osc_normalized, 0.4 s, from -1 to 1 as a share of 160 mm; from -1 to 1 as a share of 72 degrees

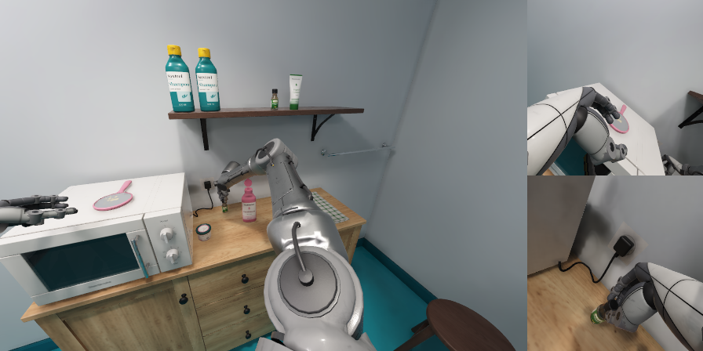R 655 -761 898, 0 0 -100, 86 -50 0, 14, tips 16 34 134, 26 65 136, 7 63 135, -11 47 60. L 704 -212 1172, -8 -94 -33, -100 9 0, 48, tips 13 -19 134, 25 -83 135, 7 -83 135, -11 -44 71. Camera 97 -87 1425, 39 -83 -41, -91 -43 0

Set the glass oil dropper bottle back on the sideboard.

[0.007, -0.015, -0.097, 0.000, 0.000, 0.000, 0.99, -0.006, -0.023, 0.012, 0.005, 0.009, 0.005, 0.001, 0.006, 0.012, 0.000, 0.000, 0.000, -0.006, 0.000, -0.002, 0.000, 0.000, 0.000, 0.08, 0.000, 0.000, 0.000, 0.000, 0.000, 0.000, 0.000, 0.000, 0.000, 0.000, 0.000, 0.000]
